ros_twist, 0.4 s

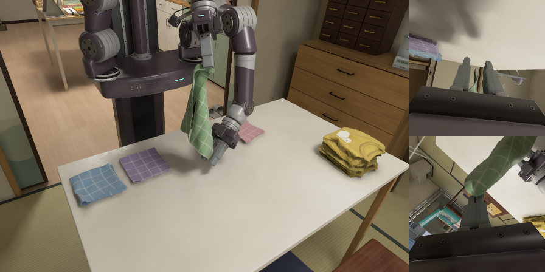R 467 -10 1172, 52 -19 -83, -61 60 -52, 2. L 472 10 841, 25 -76 -60, 95 31 0, 26. Base. Camera 1063 -414 1420, -69 47 -56, 54 84 4

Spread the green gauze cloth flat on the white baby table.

right_twist: {linear: {x: 0.000, y: 0.000, z: 0.000}, angular: {x: 0.00, y: 0.00, z: 0.00}}
right_gripper: {position: 0.000}
left_twist: {linear: {x: -0.002, y: 0.001, z: 0.001}, angular: {x: 0.00, y: 0.01, z: 0.00}}
left_gripper: {position: 0.021}
cmd_vel: {linear: {x: 0.000, y: 0.000}, angular: {z: 0.000}}
